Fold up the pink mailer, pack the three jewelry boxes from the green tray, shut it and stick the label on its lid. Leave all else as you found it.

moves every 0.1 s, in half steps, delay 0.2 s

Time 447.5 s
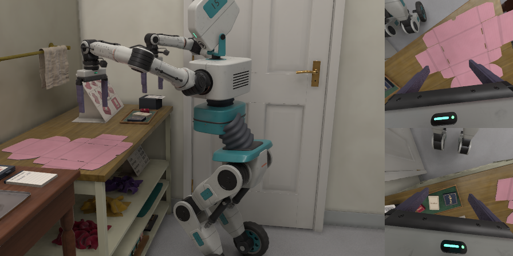C515 R448596800500600500447500415128e507540845 L393599696500600500447500415128e451539650

hold
R500496500 L500496500
R500488500e500488500 L500488500e500488500
R500476500e500474500 L500476500e500474500
R500466500e500464500 L500464500e500464500
R500456500e500460500 L500456500e500460500
R500450500e499456497 L500450500e501456503
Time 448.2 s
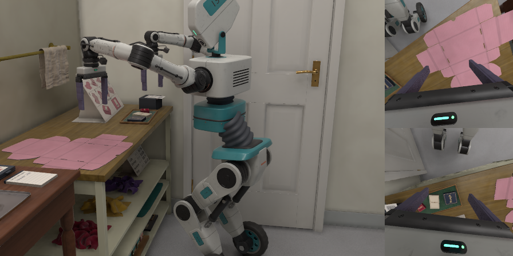C515 R448592800500600500447500415128e507537845 L393595696500600500447500415128e451536650

R500454500e501458498 L500454500e501458503
R500460500e500462500 L500460500e500462500
R500462500e500462500 L500462500e500460500
R500464500e500462500 L500464500e500462500
R500466500e500464500 L500464500e500464500
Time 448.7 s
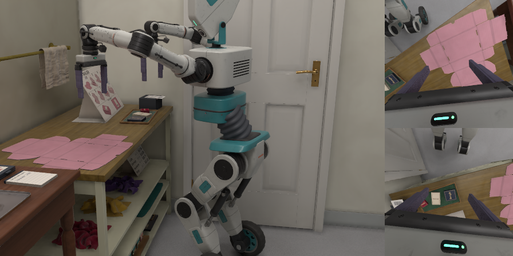C515 R448580800500600500447500415128e507526844 L393582696500600500447500415128e452525650

R500466500e500464500 L500466500e500464500
R500462500e500464500 L500464500e500464500
R500462500e500464500 L500464500e500464500
R500466500e500464500 L500466500e498464499
R500464500e500462500 L500462500e500462500
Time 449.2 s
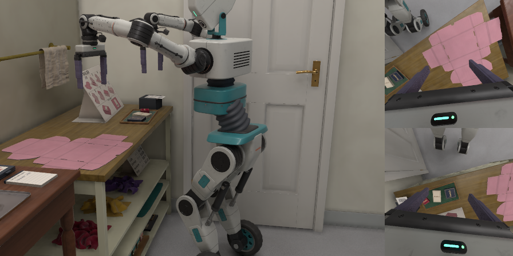C515 R448569800500600500447500415128e507515844 L393572696500600500447500415128e452514650

R500462500e500462500 L500462500e500462500
R500462500e500462500 L500462500e500462500
R500464500e500462500 L500464500e500462500
R500464500e500464500 L500464500e500462500
R500466500e499466502 L500466500e498466499
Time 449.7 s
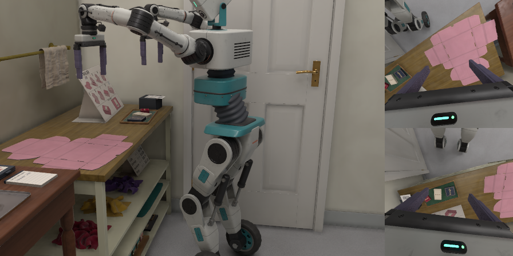C515 R448559800500600500447500415128e507505844 L393561696500600500447500415128e452504650

R500476500e498470504 L500476500e497470496
Re499482502
L500500500
hold
hold
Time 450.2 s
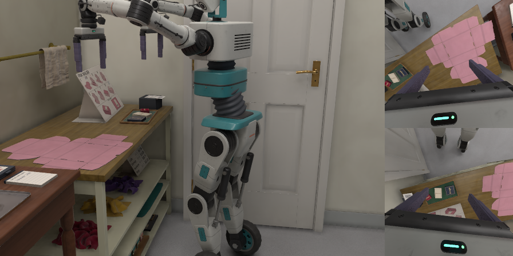C515 R448553800500600500447500415128e507497845 L393556696500600500447500415128e451496649

hold
R500498500
B499500503
B497500511
B494500520
B491500529
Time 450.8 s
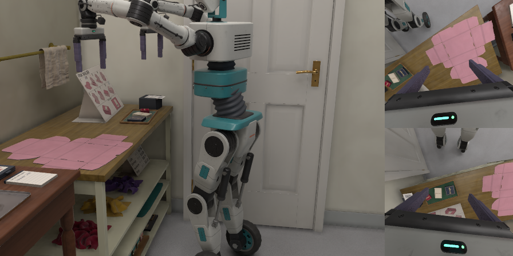C515 R448553800500600500447500415128e507497845 L393556696500600500447500415128e452496649

L502498496 B488500537
R499500497 B486499545
L501500498 B484499553
B482499559
L501500498 B480499565
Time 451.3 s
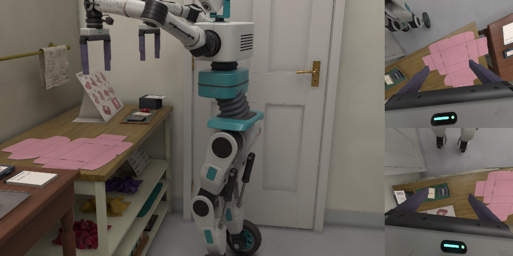C515 R446553785500600500458500409128e500497837 L405555675500600500458500409128e469496636

R501498498 B479499570
B478498574
B476498576
B476498579
L503498499 B476498580
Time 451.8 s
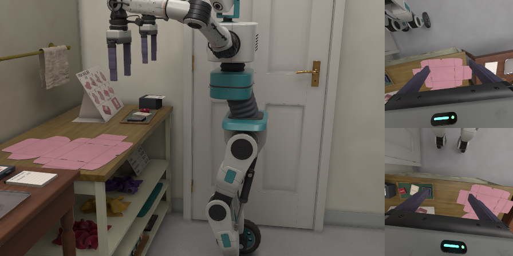C515 R449553754500600500482500402128e488497817 L438556637500600500482501402128e509497616

B476498580
B476499579
B476499577
B477498574
B479498570
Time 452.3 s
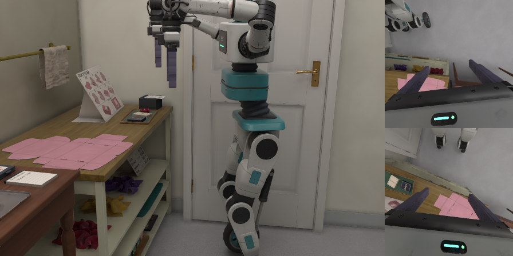C515 R464553720500600500513500401128e481497792 L488555605500600501513501401128e563497606

B481499565
L497500501 B482499559
B484499552
B486499545
B488500537
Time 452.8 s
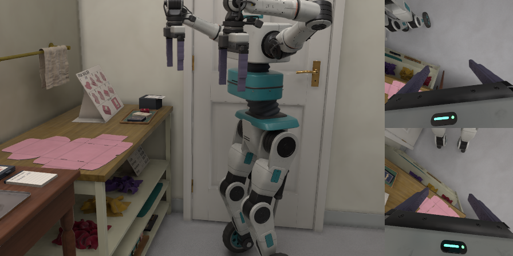C515 R484553695500600500538500408128e481497769 L537555590500600501538501408128e609497611

L497500501 B491500529
R499500502 B494500521
B497500512
R496500503 L496500500 B500500505
B507500506
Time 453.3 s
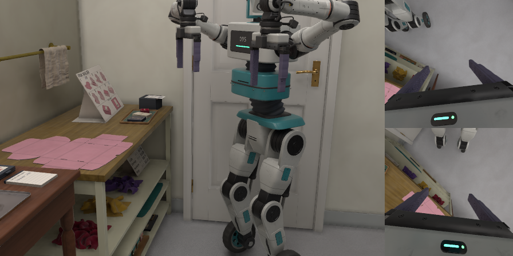C515 R496553685500600500550500414128e484497758 L563555588500600500550501414128e631496619

B516500514
B526501524
R498502495 L499502497 B535501533
R500502496 L501502498 B543502541
B550502547
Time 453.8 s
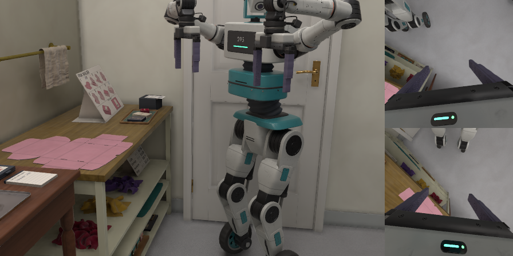C515 R494553678500600500554500416128e478497750 L564555584500600500554500416128e631496617

L501502498 B556503553
B560503557
B564503561
B566504563
B567504564
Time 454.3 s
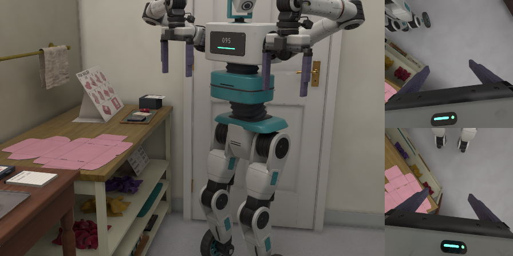C515 R485553644500600500569500428128e456497713 L572555566500600500569500428128e632496611

L503500499 B567504563
B565504562
B562504559
B558503554
L500500500 B552502549
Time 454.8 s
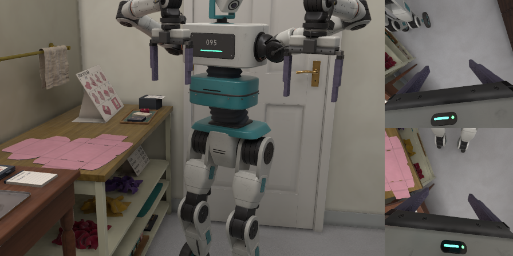C515 R483553599500600500584500446128e438497659 L587555545500600500584500447128e633497603

B545502543
B538501536
B529501528
L499498502 B520501520
L499498502 B511500511
